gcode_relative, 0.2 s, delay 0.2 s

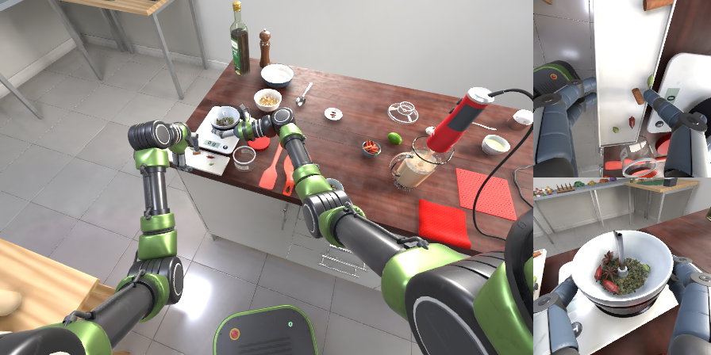R 788 36 59, 71 61 -35, 65 -76 0, 99, tips 0 -57 145, 12 59 147, -12 58 146. L 661 166 39, 15 -7 -99, 88 -44 17, 61, tips 0 38 145, 12 -40 146, -12 -40 146. Base. Head -9 56. Camera 106 -10 696, 55 -8 -83, -15 -99 0

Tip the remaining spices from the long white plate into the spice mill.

T1 G91 G1 X0.0 Y0.0 Z0.0 A0.0 B0.0 C0.0 S84.2
T2 G91 G1 X1.6 Y2.2 Z8.1 A0.0 B0.1 C-0.5 S46.2
